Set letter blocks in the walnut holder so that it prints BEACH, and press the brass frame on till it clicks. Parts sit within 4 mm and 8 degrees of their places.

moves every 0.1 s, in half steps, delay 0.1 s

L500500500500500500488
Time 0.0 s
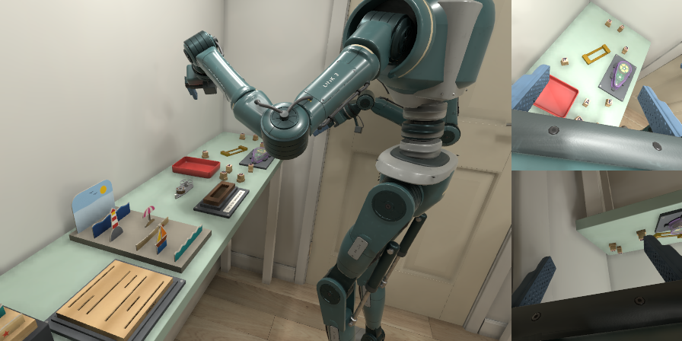C524 R568586553436567537454505412110e672569512 L471541478506561579599488502110e515539385

L506492513500498500500
L518482532500496500477
L530478555498490501500
L541482575496480501484
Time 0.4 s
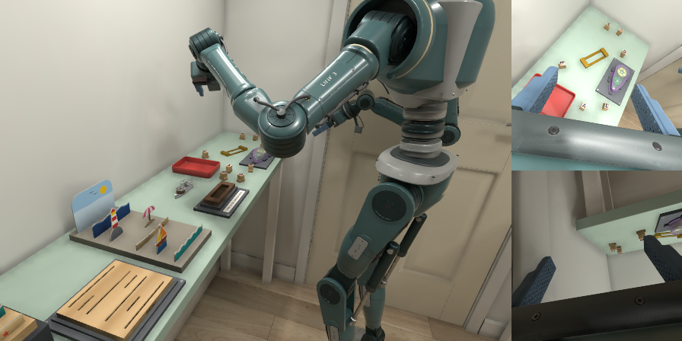C524 R568586553436567537454505412110e672569512 L474539483504561579599488504087e514538385

L547494585494472502500e477506542
L551506590492464503486e478522565
L551518590492458503500e484536588
L551528590492454501485
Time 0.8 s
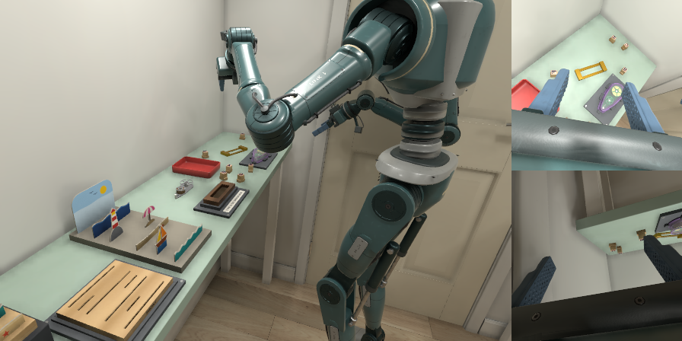C524 R568586553436567537454505412110e672569512 L484538502485565574596491527064e509540395

L545536586492450501500
L542542583492450501485
L542546577492452501500e520530624
L538546567493456498500e496494599
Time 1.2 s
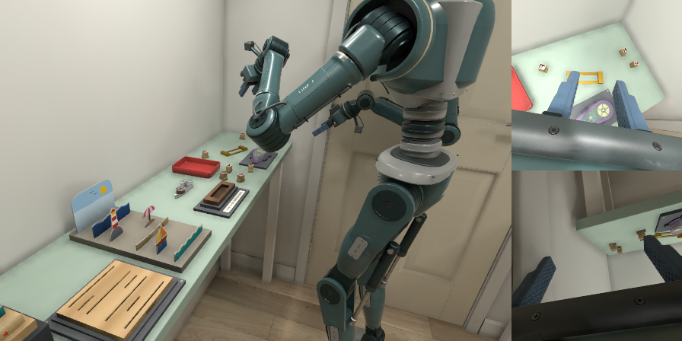C524 R568586553436567537454505412110e672569512 L494546520460569560580493560040e509550421

L537552563493458498488e464448587
L532562563490456497500e463428593
L532572563492452496500e489440608
L534580562492454496500e521466609
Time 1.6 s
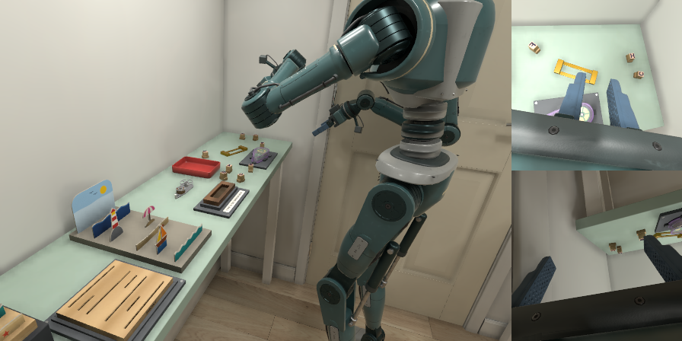C524 R568585552436567537454505412110e672569512 L502558535444573540555497583028e505542443

L534584556494458496500e539482601
L532590548494464496500e544484589
L524590538496470495500e542484572
L516580526498478494500e533484552
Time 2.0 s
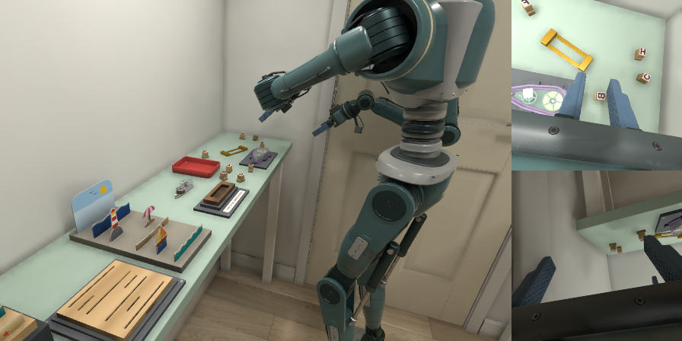C524 R568586553436567537454505412110e672569512 L509579548437575517526500597028e515535469

L510566516499488496500e523488534
L505550507499494498500e512490521
L503534501e506492513
L502518499e501494504
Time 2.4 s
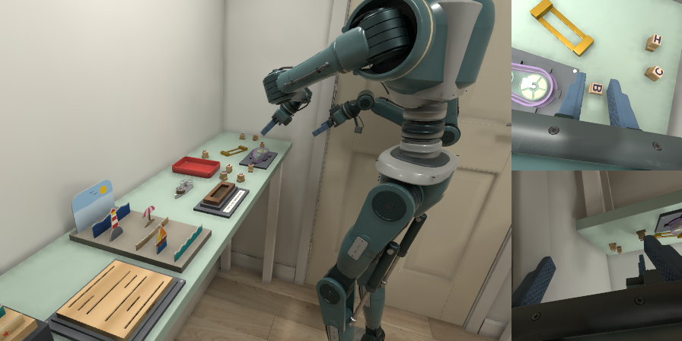C524 R568586553436567537454505412110e672569512 L510590550436576512519500598028e518533474

hold
L500500500
hold
L499502503
L499516509500498500500e508496510
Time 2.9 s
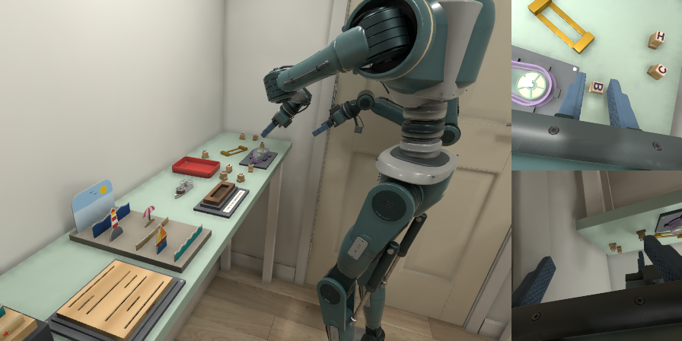C524 R568586553436567537454505412110e672569512 L511591550437577513520500598028e518532475

L500530513502498499500e515494518
L499538509e514494516
L501538502e511494513
L500530500e510498509
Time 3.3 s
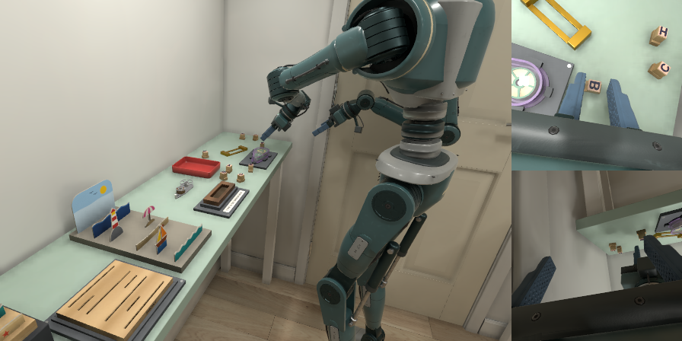C524 R568586553436567537454505412110e672569512 L510598552437577513519499598028e521531479

L500520500e506500506
L500512500
hold
hold
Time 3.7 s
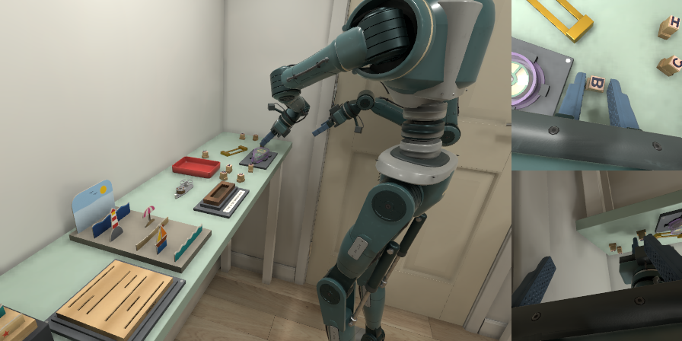C524 R568586553436567537454505412110e672569512 L510602552437577513519499598028e522531479

hold
hold
L500500500498500501472e502492506
Le502492506
L502500499
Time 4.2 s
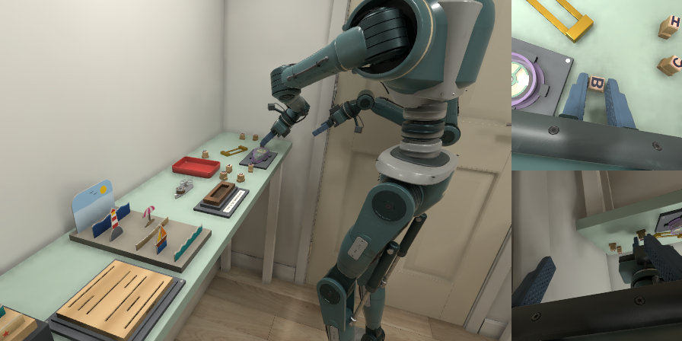C524 R568586553436567537454505412110e672569512 L510602552437576512519500598018e523530480

hold
L500498500
L500484500
L500464500
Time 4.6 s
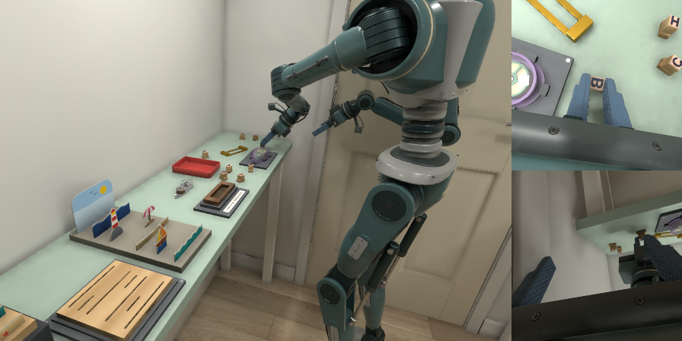C524 R568586553436567537454505412110e672569512 L511601552437577512519500598017e523530480

L499438498
L496418495500502500500
L492410477500512500500
L487414456500520500500
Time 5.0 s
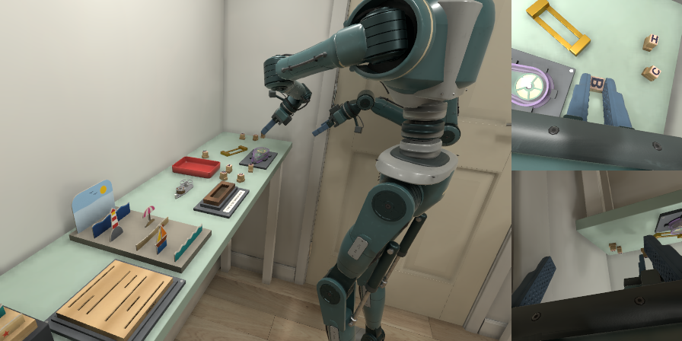C524 R568586553436567537454505412110e672569512 L510587551437576514521500598017e517524479

L480424437500528500500
L477438421498536501500
L473452410498542501500e423448383
L473464405499544498500
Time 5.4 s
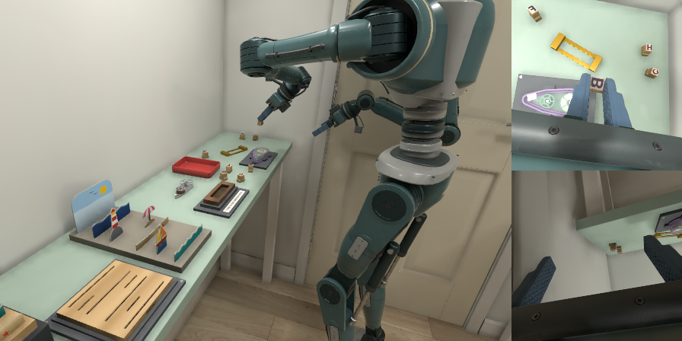C524 R568586553436567537454505412110e672569512 L505570534443576530547500588017e496510456

L472472402499546498500
L474478401499546498500
L473484399500548500500
L473490397500548500500e508466328
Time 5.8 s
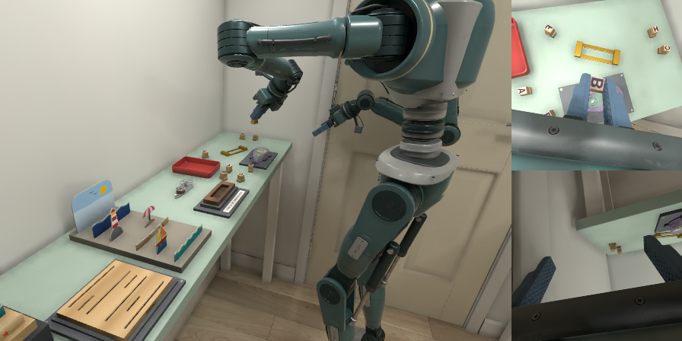C524 R568586553436567537454505412110e672569512 L500565515455576546571500570017e489505432

L473494397499548498500
L471498400499546498500
L475502409502542499500
L476504419502538499500
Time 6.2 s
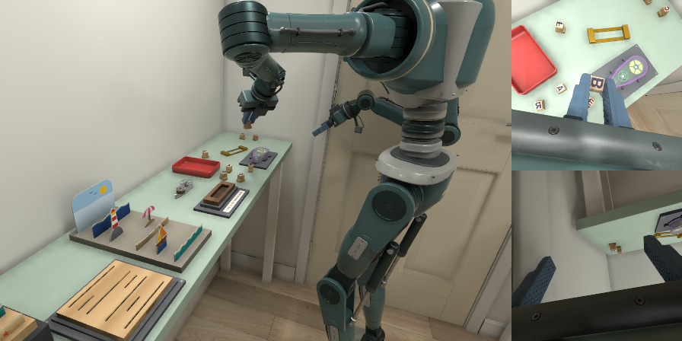C524 R568586552436567537454505412110e672569512 L494564493474577558591500541017e494499395

L478506425500536500500
L478510431501534502500
L480514435501532502500
L481516434500532500500
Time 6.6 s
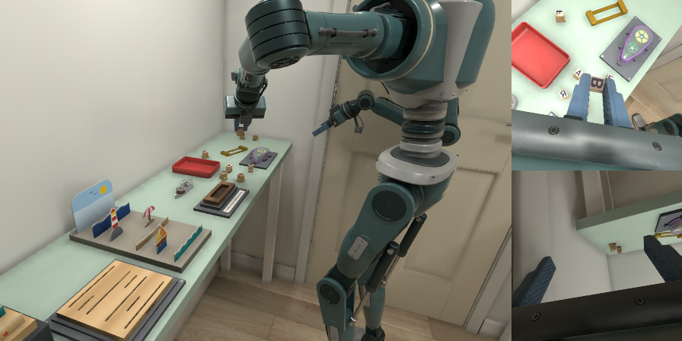C524 R568586553436567537454505412110e672569512 L489567475491577564599500513017e510499371

L480520431500534500500
L481526428500534500500
L481536426500536500500
L481548426501538502500
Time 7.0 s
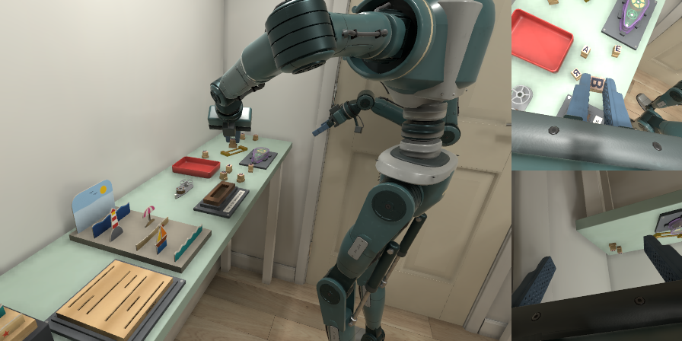C524 R568586553436567537454505412110e672569512 L485571462506577564600499492017e515499366

L484556436501532502500
L488558453500524500500
L492552471498514501500
L495542487499508503500
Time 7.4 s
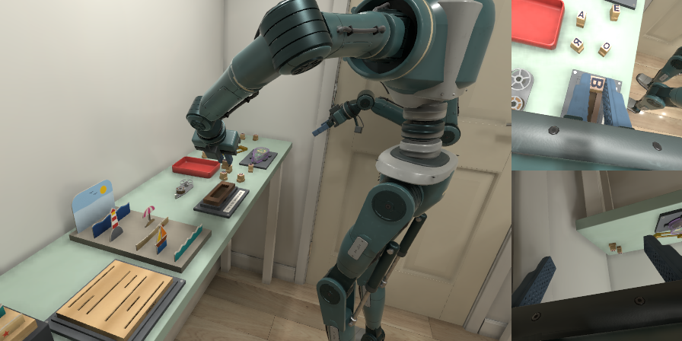C524 R568586552436567537454505412110e672569512 L481583449519576562596499471017e513499368

L499528496
hold
L500502500
hold
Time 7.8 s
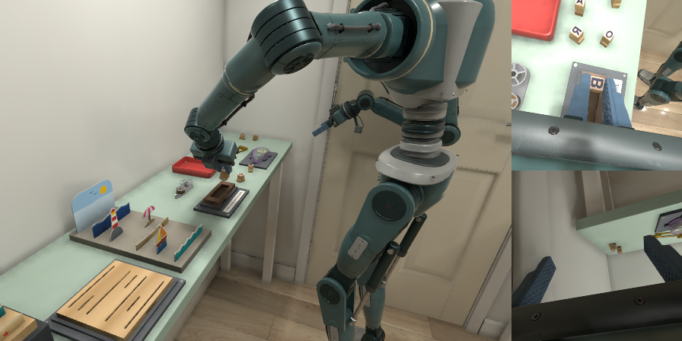C524 R568586553436567537454505412110e672569512 L481588448520577561595500469017e510500371

hold
L501510497
L500522494
L499526496
L499522498
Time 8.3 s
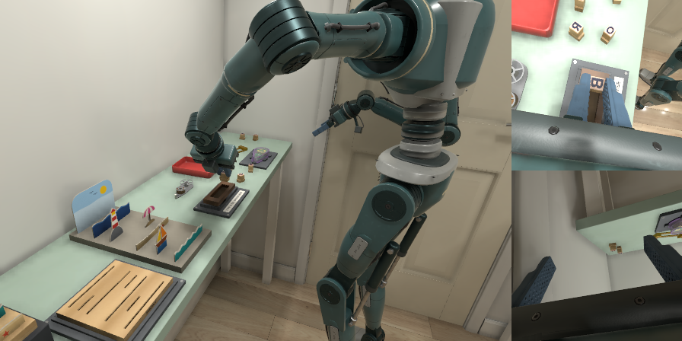C524 R568586553436567537454505412110e672569512 L481591448520577561595500469017e509500371

L500518500
L500514500
L500512500
L500512500
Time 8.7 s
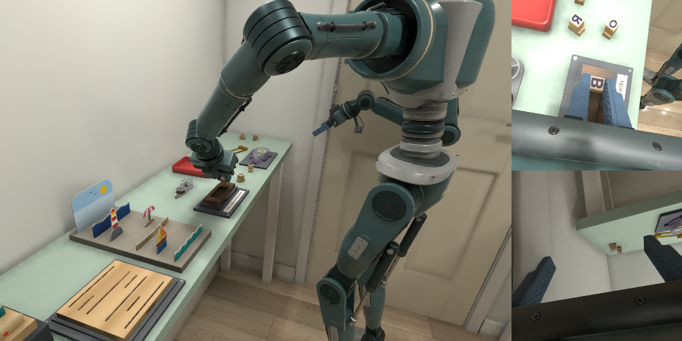C524 R568586553436567537454505412110e672569512 L481595448520577561595500469017e507500374

L500510500
L500508500
L500506500
L502504499
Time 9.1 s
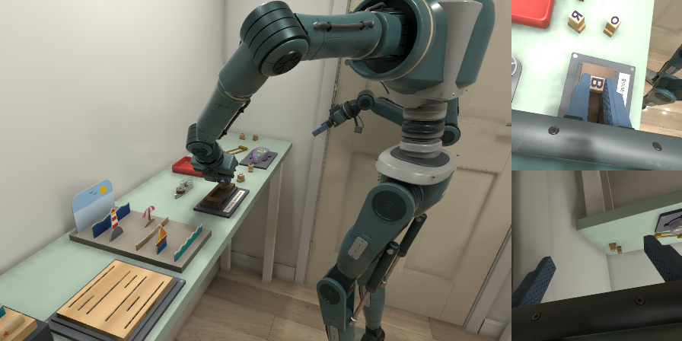C524 R568586553436567537454505412110e672569512 L481597448520577561595500469017e506501375

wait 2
L500500500
hold
L500500500500500500515
hold
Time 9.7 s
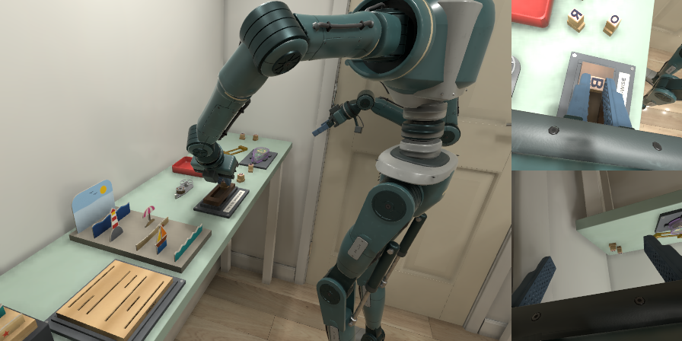C524 R568586553436567537454505412110e672569512 L481597448520577561595500469017e506501375

hold
hold
L500496500
L498478501
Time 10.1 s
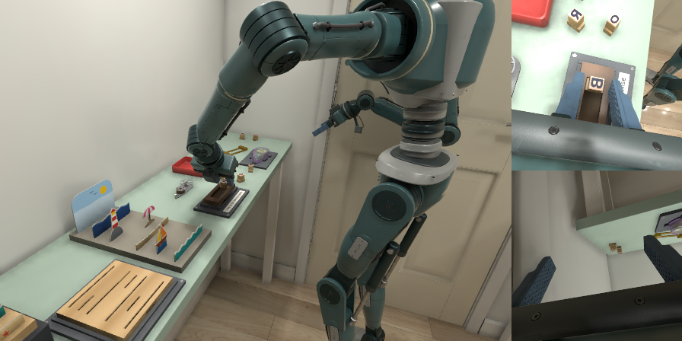C524 R568586553436567537454505412110e672569512 L481597448520577561595500469032e506501375

L497454503500498500500
L491440516500486500500
L481440530500472500500
L472452541498458501500
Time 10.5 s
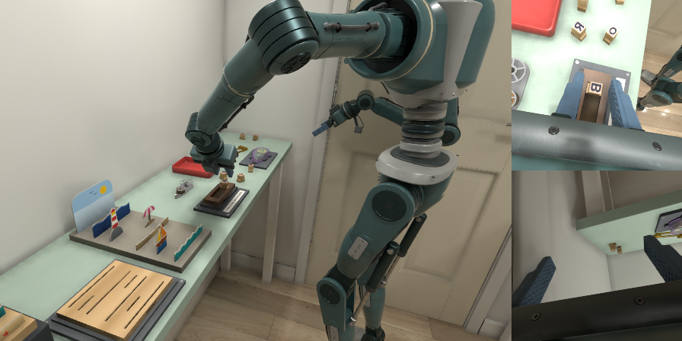C524 R568586552436567537454505412110e672569512 L480587450515577562597500476032e511499369

L468464547497450499500
L474474547497450499500
L482486540497456499500
L487490534499460498497
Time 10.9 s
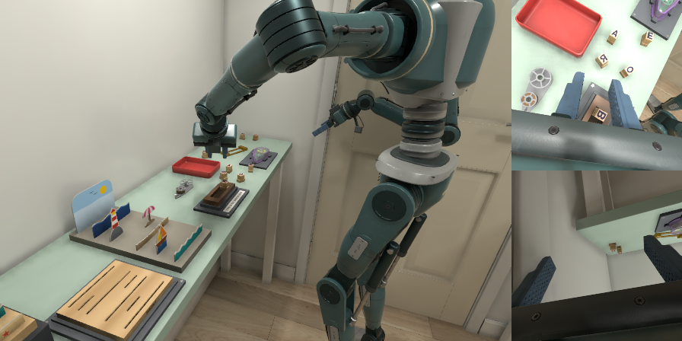C524 R568586553436567537454505412110e672569512 L474580458496578562600500507032e512499369

L490492533500462500500
L497494533500464500500
L499496532499466498500
L500498532497464499500
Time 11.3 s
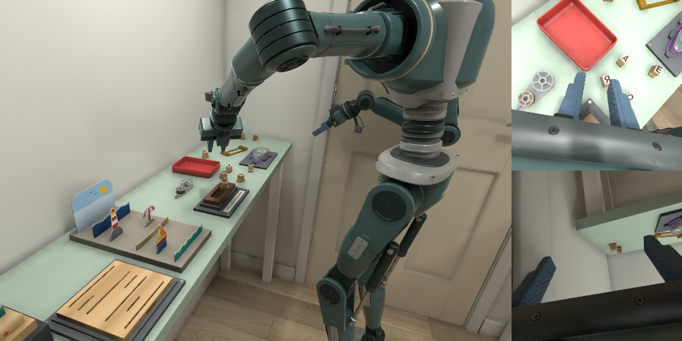C524 R568586553436567537454505412110e672569512 L473578466479578559594500534029e509499372

L507500533497458499500
L513500536497454499500
L523502541497448499500
L535504545497442499500
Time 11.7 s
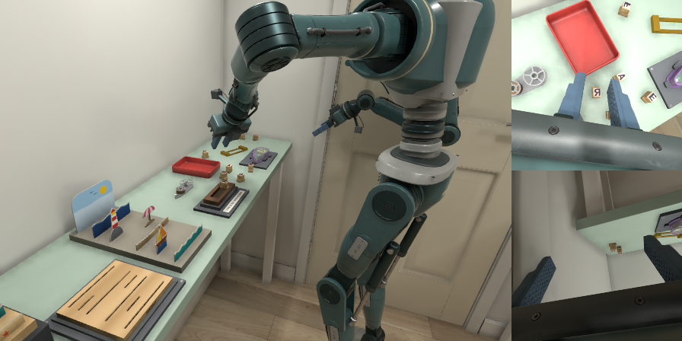C524 R568586553436567537454505412110e672569512 L475578474461579547577500564029e500502384

L549508549497438499500e451542604
L558514545497438499500
L566522543499440498500
L565528541499444498500
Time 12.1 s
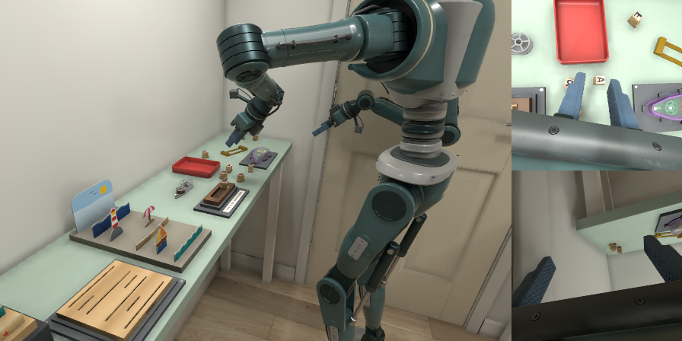C524 R568586553436567537454505412110e672569512 L484580484447580528546500589029e493509401

L561534534497452499500
L550538527498462501500
L533536516500474500500
L517532507500486500500e509522533
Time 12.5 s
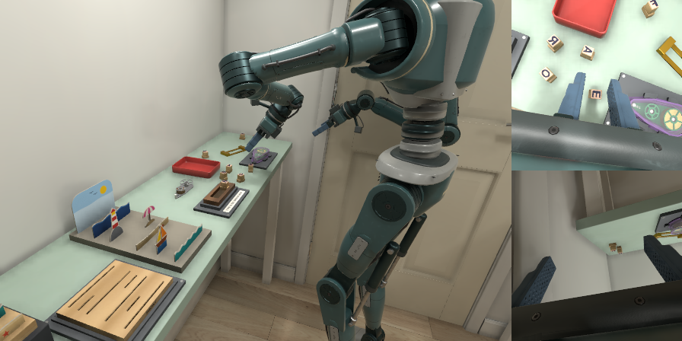C524 R568586553436567537454505412110e672569512 L497587492442581507512500599029e492521426

L505522502e503508516
hold
hold
L500500500
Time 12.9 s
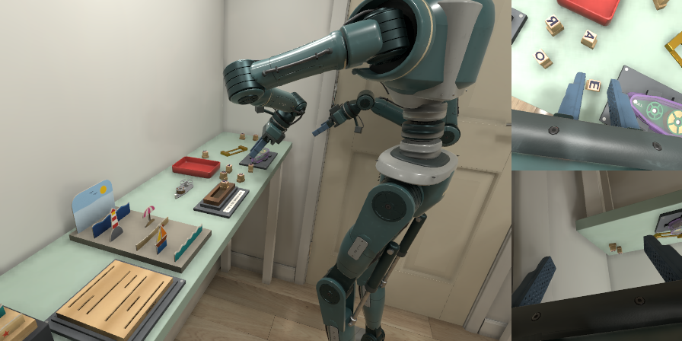C524 R568586553436567537454505412110e672570512 L500591493441581504506500600029e493525430

hold
L500512500
L501528502
L501538502
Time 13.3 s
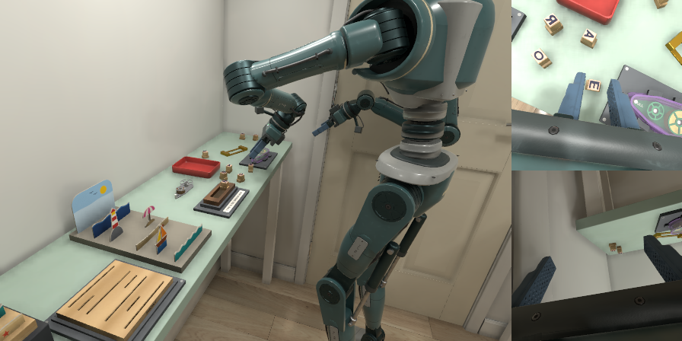C524 R568586553436567537454505412110e672569512 L500593493441581504506500600029e494525430

L500540500
L500534500
L500524500
L500514500
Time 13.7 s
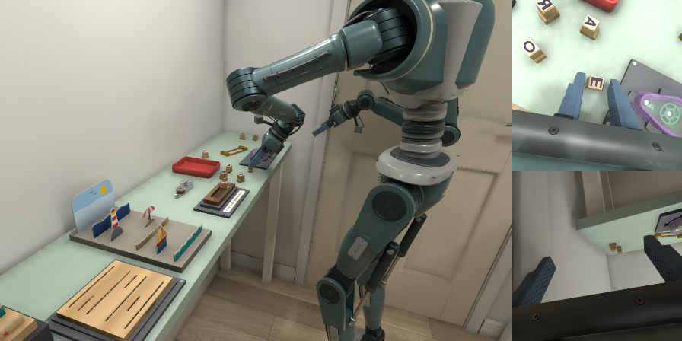C524 R568586553436567537454505412110e672570512 L500601493441581504506500600029e495529431

L500506500
hold
hold
L499500498500498500500
L499502498500498500471
